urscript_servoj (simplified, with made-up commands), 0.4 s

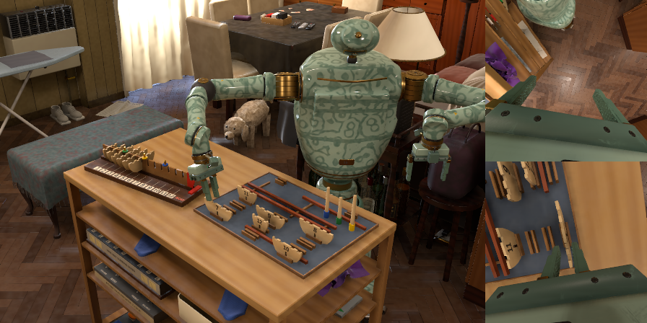R joints 120 83 -122 90 -98 79 -64, 466 -505 81, 21 21 -96, 69 -72 -1, 22. L joints 98 60 -93 132 121 -106 105, 371 234 95, 0 0 -100, 0 100 0, 110. Torso joints 304. Base. Camera 1999 -391 1016, -88 -1 -47, 0 100 -1
right: servoj([2.0895, 1.4476, -2.1212, 1.5648, -1.7059, 1.3720, -1.1159])
right: rq_move(203)
left: servoj([1.7066, 1.0530, -1.6277, 2.3031, 2.1039, -1.8458, 1.8355])
left: rq_move(0)
set_torso([0.304])
set_base([0.000, 0.000, 0.0000])

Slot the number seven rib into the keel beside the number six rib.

right: servoj([2.0636, 1.4450, -2.1249, 1.5615, -1.6911, 1.3344, -1.1088])
